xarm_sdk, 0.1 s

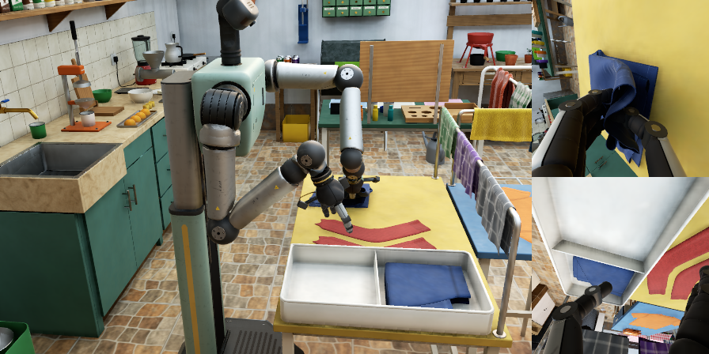R 422 -283 194, 42 2 -91, -33 94 -13, 106, tips 0 -21 144, 23 103 128, 0 103 129, -23 104 128. L 443 254 64, 0 72 -69, 0 -69 -72, 0, tips 0 -6 135, 23 -16 147, 0 -21 151, -23 -16 147. Base. Camera 423 -1585 869, -16 91 -37, 99 16 -4
right.set_servo_cartesian([422.4, -283.4, 193.7, -171.7, 23.4, -157.4])
right.set_gripper_position(715)
right.move_thumb(0.0, -21.1, 143.6)
right.move_index(23.0, 103.2, 128.1)
right.move_middle(0.0, 102.7, 129.1)
right.move_ring(-23.0, 103.7, 128.2)
left.set_servo_cartesian([443.4, 253.6, 63.9, -134.0, 0.1, -0.2])
left.set_gripper_position(0)
left.move_thumb(0.0, -6.5, 134.6)
left.move_index(23.0, -16.2, 147.0)
left.move_middle(0.0, -20.9, 151.3)
left.move_ring(-23.0, -16.3, 146.9)
base.move(0.0, 0.0, 0.0)

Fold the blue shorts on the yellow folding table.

right.set_servo_cartesian([422.2, -283.4, 193.7, -171.7, 23.4, -157.4])
right.set_gripper_position(716)
right.move_thumb(0.0, -21.6, 144.2)
right.move_index(23.0, 102.4, 128.8)
right.move_middle(0.0, 105.2, 126.6)
right.move_ring(-23.0, 103.3, 128.7)
left.set_servo_cartesian([443.3, 253.6, 64.0, -134.0, 0.1, -0.2])
left.set_gripper_position(55)
left.move_thumb(0.0, 7.5, 137.1)
left.move_index(23.0, -16.4, 146.9)
left.move_middle(0.0, -19.3, 148.8)
left.move_ring(-23.0, -16.6, 146.9)
base.move(0.0, 0.1, 0.0)
